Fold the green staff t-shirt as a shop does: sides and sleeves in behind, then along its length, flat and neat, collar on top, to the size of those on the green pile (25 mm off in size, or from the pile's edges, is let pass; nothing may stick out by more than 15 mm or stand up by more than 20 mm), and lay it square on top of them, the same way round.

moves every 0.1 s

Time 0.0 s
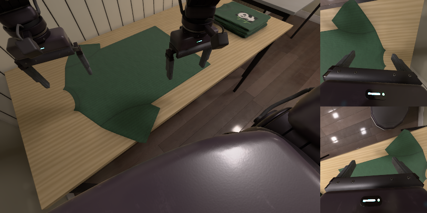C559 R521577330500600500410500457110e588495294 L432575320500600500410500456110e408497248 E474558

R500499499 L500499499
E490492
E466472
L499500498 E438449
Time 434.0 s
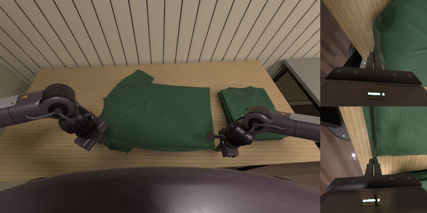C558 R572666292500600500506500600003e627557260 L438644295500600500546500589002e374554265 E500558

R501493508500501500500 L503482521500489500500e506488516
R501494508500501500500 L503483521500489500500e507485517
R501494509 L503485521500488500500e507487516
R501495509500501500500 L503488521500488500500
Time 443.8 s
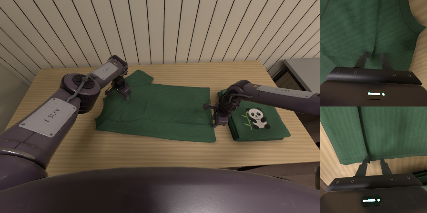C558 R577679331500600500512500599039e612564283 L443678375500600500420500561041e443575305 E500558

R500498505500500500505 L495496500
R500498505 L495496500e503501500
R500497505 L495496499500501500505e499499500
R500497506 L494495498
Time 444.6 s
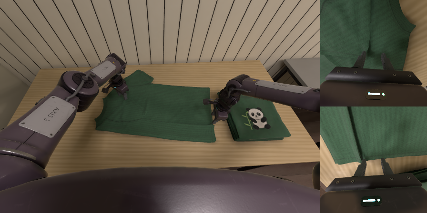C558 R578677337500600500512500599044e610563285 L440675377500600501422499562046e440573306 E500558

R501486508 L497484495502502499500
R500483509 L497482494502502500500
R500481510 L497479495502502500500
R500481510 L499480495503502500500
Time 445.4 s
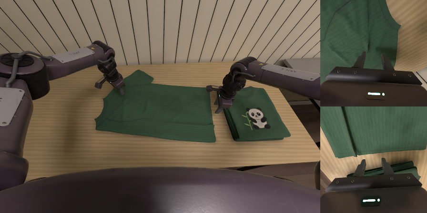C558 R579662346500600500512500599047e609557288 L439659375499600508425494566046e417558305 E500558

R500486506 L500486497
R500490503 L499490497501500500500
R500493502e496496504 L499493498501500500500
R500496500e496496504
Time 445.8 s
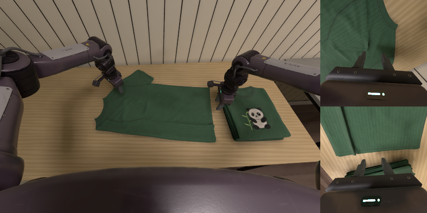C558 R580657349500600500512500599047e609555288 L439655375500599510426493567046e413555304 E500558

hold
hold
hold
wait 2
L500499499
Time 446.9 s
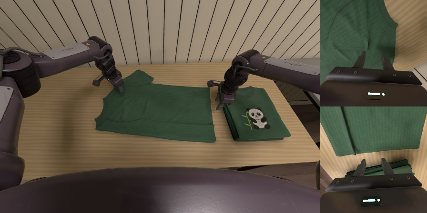C558 R580657349500600500512500599047e609555288 L439655375500599510426494567046e414555304 E500558

B507499500
B514498500
B522497500
B530497499
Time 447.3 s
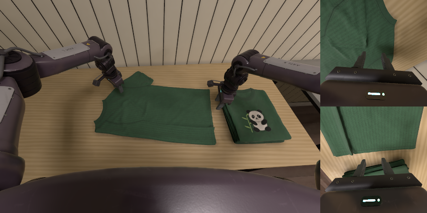C558 R580657350500600500512500599047e608555290 L439655376500599510426493567046e415556306 E500558

B535496499
B538496500
B541495500
B541495499
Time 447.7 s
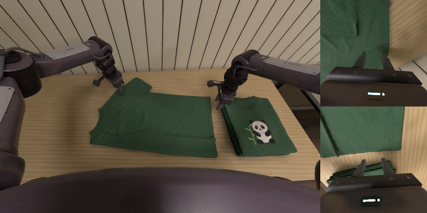C558 R579657349500600500512500599047e608555288 L439655375500599510426494567046e414555304 E500558

R500498498 B540495499
B537496500
B534496500
B528497500
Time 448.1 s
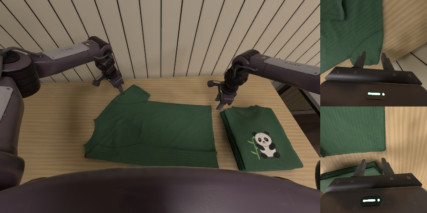C558 R580657348500600500512500599047e609554288 L439655375500599510426494567046e414555303 E500558

B521498500
B513499500
B506499499
hold
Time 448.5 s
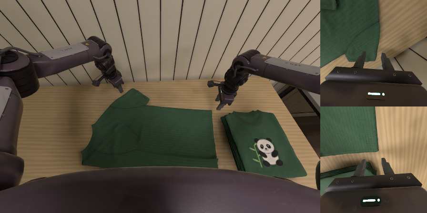C558 R580657348500600500512500599047e609554287 L439655374500599510426494567046e414555303 E500558

hold
hold
hold
hold
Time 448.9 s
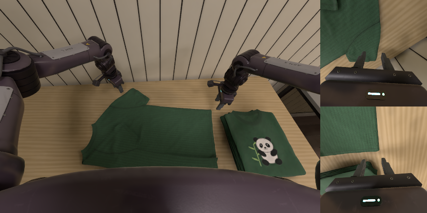C558 R580657349500600500512500599047e608555289 L439655375500599510426493567046e414555304 E500558

hold
hold
hold
R499499499 L500499499
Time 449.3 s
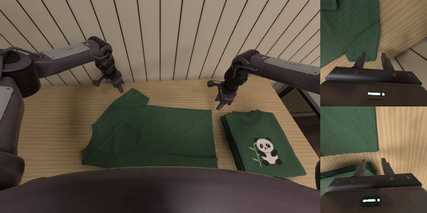C558 R580657349500600500512500599047e609555288 L439655375500599510426493567046e414555304 E500558

R499500500 L501501500501500499500
R499502500 L501503501501500498500
R500503500 L500503502502500498500
R499503500 L501504504502500498500
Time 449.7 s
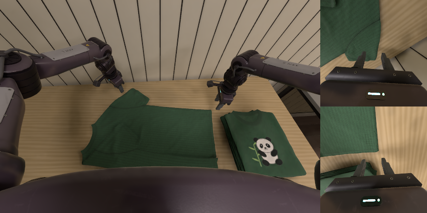C558 R579658349500600500512500599047e608555289 L440656376502599512426494567046e414556304 E500558

R499504500 L502505504503500497500
R499505501 L503506505503500496500
R499505502 L502506506504500496500
R499505502 L503506507504500496500
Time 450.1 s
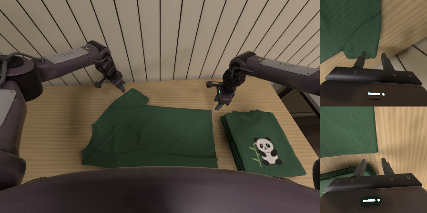C558 R579661350500600500512500599047e606556290 L441659380508598516425495566046e413559303 E500558

R499506502 L502507507504500495500
R499506502 L504508508504500495500
R499506502 L504508508504500495500
R499507502 L504508508504500495500
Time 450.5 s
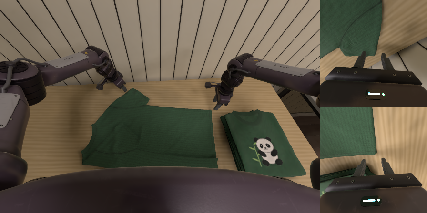C558 R579664352500600500512500599047e605558292 L443663384515597522425497566046e414562303 E500558

R499507502 L503508508505500495500
R499506503 L503508508505500495500
R499506502 L502507508504500495500
R499506502 L503506507504500495500
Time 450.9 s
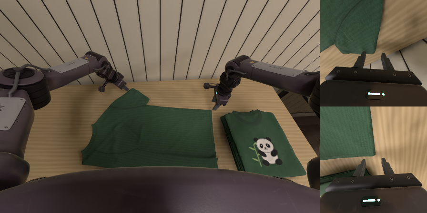C558 R579667353500600500512500599047e603560293 L444667388522594528425498566046e415567302 E500558

R499505502 L503505506504500496500
R499504501 L502505505503500496500
R499504501 L502504505503500497500
R500503501 L502504503503499497500
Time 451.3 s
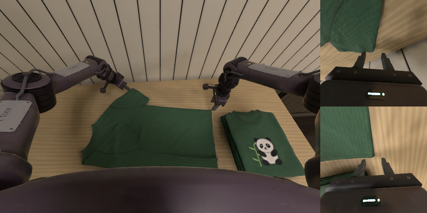C558 R578670355500600500512500599047e601561294 L445669391527591532425499566046e416570302 E500558

R500502500 L502503502
R499502499 L500502501501500499500
R499501499 L501500500501500499500
L500499498501500499500
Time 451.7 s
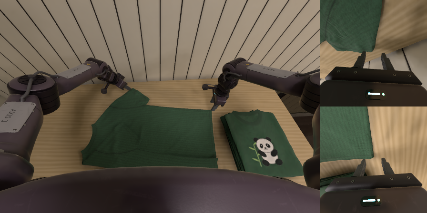C558 R578671355500600500512500599047e600562295 L446671393529589534424500565046e417572302 E500558

hold
hold
R500499499
hold
hold
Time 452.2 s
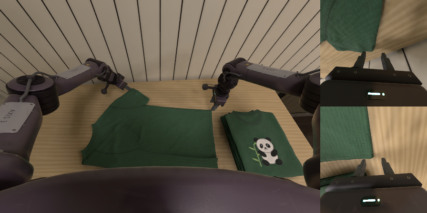C558 R578671355500600500512500599047e600562295 L446671393530589535424500566046e417572301 E500558

R500500499 L500500498
R499501499 L499502498
R499504499 L499504498499500501500
R499506499 L499505499
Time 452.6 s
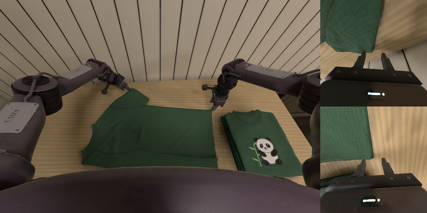C558 R578672355500600500512500599047e599563295 L446672393529589534424500566046e419573302 E500558

R499508499 L499506499499501501500
R499509499 L498508498498501501500
R499509500 L498509498498500501500
R499509500 L498509498499500502500
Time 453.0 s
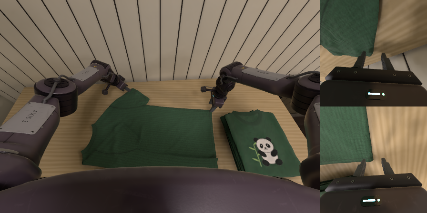C558 R578677356500600500512500599047e597565296 L445677394528591531425501566046e428576303 E500558

R499509499 L497509497499500502500e531515499
R498509499501499500500 L498506497e526516496
R499508499 L499503499500500501500
R499507499 L500503497499500501500
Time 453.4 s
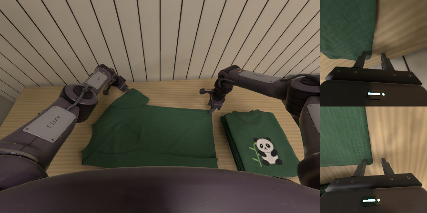C558 R577681356500600500511500599047e595568296 L444680395526592530425500567046e438583302 E500558

R499504499 L499502495
R499502499 L498501494
L499500494500500500500
L499498495
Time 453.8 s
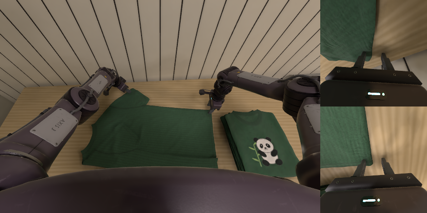C558 R577682356500600500511500599047e594569297 L444682395526592529425500567046e439585301 E500558

hold
hold
hold
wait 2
L500496496
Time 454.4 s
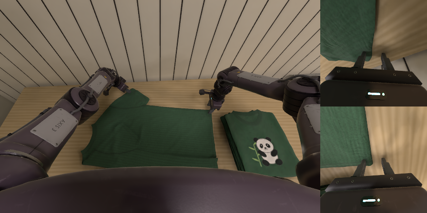C558 R577682356500600500511500599047e594569297 L444682395526592529425500566046e438585301 E500558

Re497504502 Le506504502
Re500506502 Le513509502
Re501507501 Le511508503
R500497499e501507501 Le504503505
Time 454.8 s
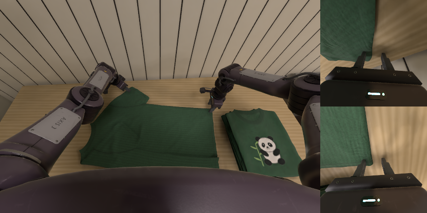C558 R577678356500600501511499599047e595566296 L444677395526592529425500566046e443583301 E500558

Re501508501 Le499500507
Re500508501 Le496500507
Re500508502 Le495500506
Re499507502 Le494500505
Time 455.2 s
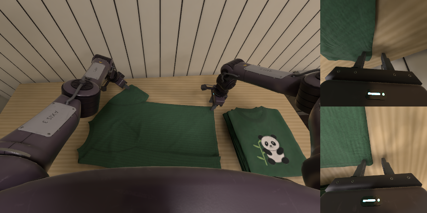C558 R577672356500600500511500599047e598562296 L444671395526592529425500566046e443578304 E500558

R500500499e498506502 L500498495e494501504
Re497505503 Le494500502
hold
R499499498
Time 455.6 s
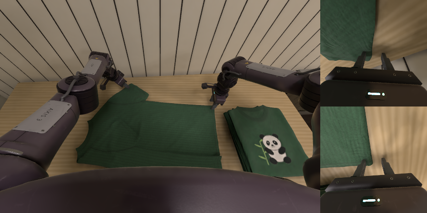C558 R577670356500600500511500599047e599562295 L444669395526592529425500566046e443576305 E500558

hold
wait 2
R500500499
R500502499 L500499496
R499502498
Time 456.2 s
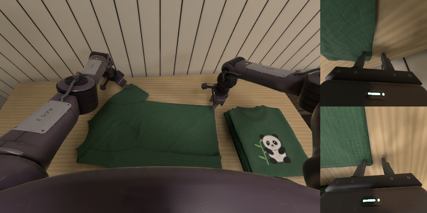C558 R577671356500600501511500599047e599562295 L444669395526592529425500567046e442576305 E500558

R499502498 L500499496
hold
R499502498
hold
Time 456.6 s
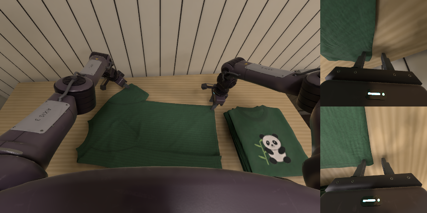C558 R577671357500600500512500599047e599562296 L444670395526592529425500567046e441576305 E500558

L500500497
hold
R499501499 L500499495
hold
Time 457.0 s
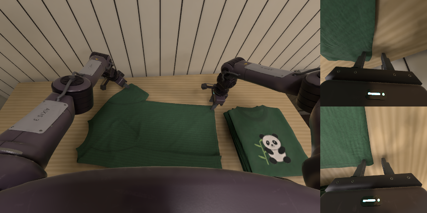C558 R577671357500600500511500599047e598562296 L444670396526592529425500567046e440576305 E500558

R500501499500500500495 L500500496500500500496
hold
hold
hold
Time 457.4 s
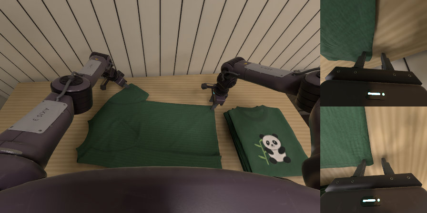C558 R577671357500600500511500599047e598562296 L444670396527592529425501567042e439576305 E500558

R499502498
L500500496
R500502499501500500496 L500500496500500501496
R499502498
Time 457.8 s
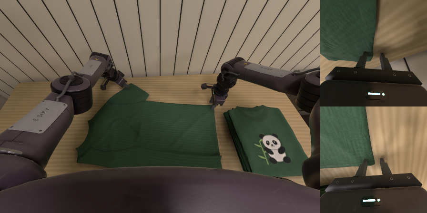C558 R577671357500600500511500599038e598562296 L444670396526592529425501567038e439576306 E500558

R499501498500500500496 L501500496501500501496
R499502497 L502500495
R499502497501500500496 L502500494500500500496
R499502496 L502500494
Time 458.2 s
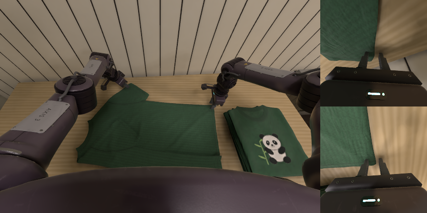C558 R577671356500600500512500599030e599562296 L445670395526592529425500567030e442576305 E500558

R499502496500500500496 L502500494500500500496
L503501494
R500501496500500500496 L502501494500500500496
R500502495 L500500494
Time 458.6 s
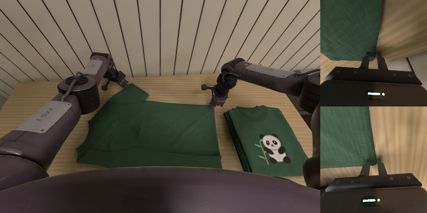C558 R577671355500600500511500599021e599562295 L446670394527592529426501567022e444576306 E500558

R499502496501500500496 L498500495500499501496
R499502496 L499500494
R499502496500500500496 L499500494500499500495
R499502495
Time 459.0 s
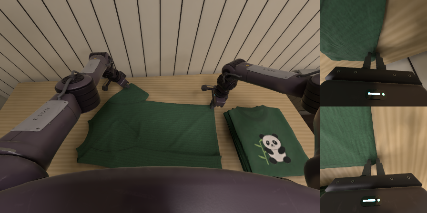C558 R577671354500600500511500599013e600562295 L447670394527592529426501567013e443575306 E500558

R499502496500500500496 L498500495500500501497
R500502495 L499500494
R500502496500500500497 L498500494500499500497
R500502495 L498500493
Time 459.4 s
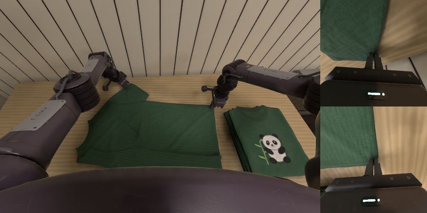C558 R577671353500600500511500599003e601562294 L448670393527592528426501567004e443575306 E500558

R500502496500500499505e498503501 L497500494499499500504
hold
hold
R499502498
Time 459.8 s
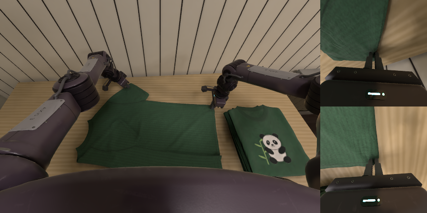C558 R577670353500600501511499599007e602562294 L448669393527592527426502567007e443574306 E500558

R499502497 L497500495500500501497
hold
hold
R499502498500500500495 L496500496500499500500e487501499
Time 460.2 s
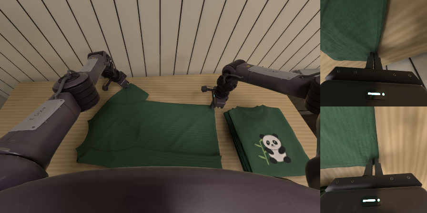C558 R577670352501600501511499599006e602562294 L448669393526592527426501568002e442574306 E500558

Le487501499
Le494501500
Le498501500
R500502498 L501500495e498501500
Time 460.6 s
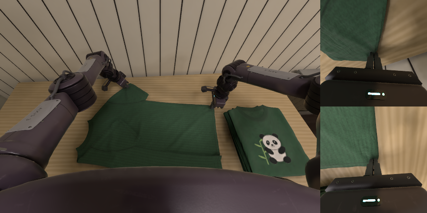C558 R577671352501600501511499599002e602562294 L447669393526592528426501567002e440575306 E500558

Le498502499
Le497501499
hold
hold
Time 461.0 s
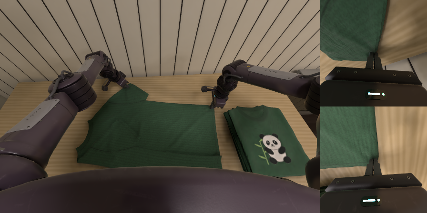C558 R577671352500600501511499599002e602562294 L447669393526592528426501567002e440574306 E500558

hold
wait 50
R500501498 L504503491499501500500e474510494
R500499497 L502498492500501501500e453517486
R499496496499501500500 L498492491501502502500
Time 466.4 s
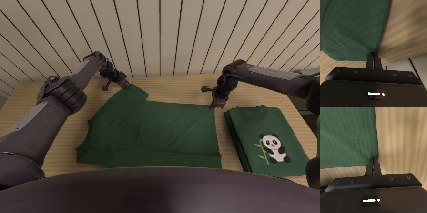C558 R577670352500600501511499599002e602561293 L447669392526593527426501567002e429578303 E500558

R499493495 L497488490500503502500
R500490494 L500485489499504502500
R501489494 L501485489498504502500
R501490495 L501487489498504502500
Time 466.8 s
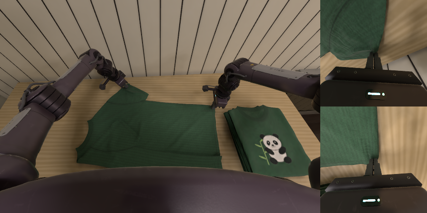C558 R577667350500600500512500599002e605559291 L447664388524594525430499571002e419579299 E500558

R500492495 L500489491499504502500
R499494496 L499492493499503501500
R499495498 L500494494
R500497498
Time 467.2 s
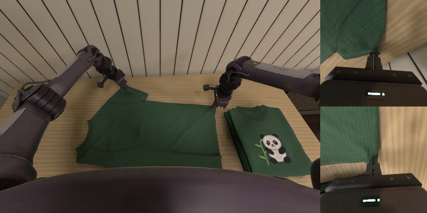C558 R577664349500600500512500599002e606558291 L447661386523595522433499574002e417578299 E500558

hold
hold
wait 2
R499499499
L500498497500501501500
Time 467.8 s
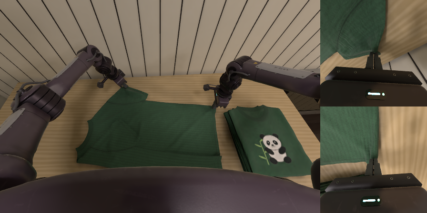C558 R577664349500600500512500599002e606558290 L447661386523595522433499574002e417578299 E500558

R500497497 L499495495500502501500
R500495496 L499491492500504502500
R499493494 L498486487499507503500
R499491491500500501500 L498481484499509504500
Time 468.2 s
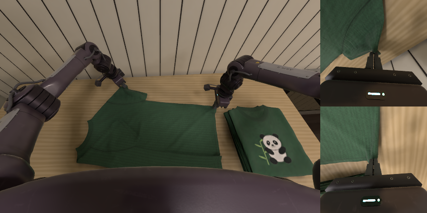C558 R577662347500600500512500599002e607557289 L446656382521596520439497579002e414578298 E500558

R499489490 L497478481499511506500
R499488489 L498476479499513506500
R499488488 L498475478498514506500e491486500
R500488488 L497475478498514506500e491481502
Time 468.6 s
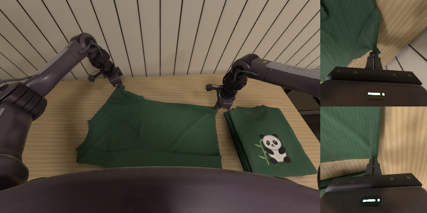C558 R576657343499600500512500599002e611555286 L445646374515598514456493590002e407574296 E500558

R499490489 L497477478498513505500e490479502
R499491489 L497480479498513505500e493483502
R499491489 L497482480497512505500e496484502
R499492490 L498484480497512505500e496478503
